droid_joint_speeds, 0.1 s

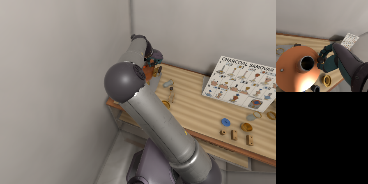R joints -70 55 -51 79 5 49 74, 569 289 257, -1 0 -100, 78 -62 0, 26, tips 15 26 124, 24 67 126, 6 66 125, -10 42 56, -22 41 51. Torso joints 748. Base. Camera 5 181 857, 48 18 -86, 35 -94 0

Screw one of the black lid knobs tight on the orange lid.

[0.71, -0.64, 0.92, 0.53, -0.24, -1.22, -1.70, 0.70, -0.002, -0.010, 0.000, 0.000, 0.000, 0.000, 0.000, 0.000, 0.000, 0.000, 0.000, 0.000, 0.000, 0.000, 0.000, 0.000, 0.000, 0.000, 0.00]
